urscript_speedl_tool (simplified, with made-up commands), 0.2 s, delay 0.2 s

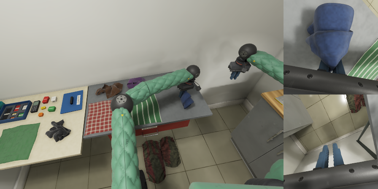R 587 734 752, 0 100 0, -100 0 6, 13. L 229 825 686, -24 96 -12, -87 -26 -42, 10. Base. Camera 1645, -6 75 65, 100 7 0

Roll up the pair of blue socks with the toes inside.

right: speedl(in_tool([0.002, 0.000, -0.001, 0.00, 0.00, 0.00]), a=5)
right: rq_move(226)
left: speedl(in_tool([0.010, -0.053, 0.005, -0.19, -0.01, 0.00]), a=5)
left: rq_move(241)
set_base([0.000, 0.000, 0.00])
